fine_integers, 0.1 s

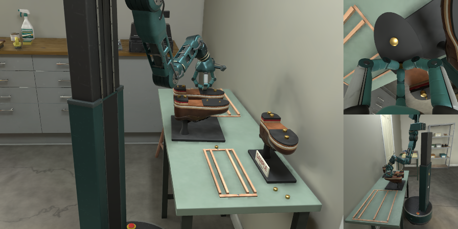R 197 449 174, 1 2 -100, -65 -76 -2, 10, tips 0 -13 136, 12 7 136, -11 6 136. Base. Camera 513 -1016 657, -28 88 -39, 95 32 3
19689,44858,17384,-29291,10737,10,965,0,-1275,13590,1207,697,13585,-1098,634,13606,0,0,0

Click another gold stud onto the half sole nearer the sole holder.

19832,44740,15946,-29512,10845,-8,1042,0,827,11893,-1402,-808,11007,1510,-871,10927,-18,0,-4
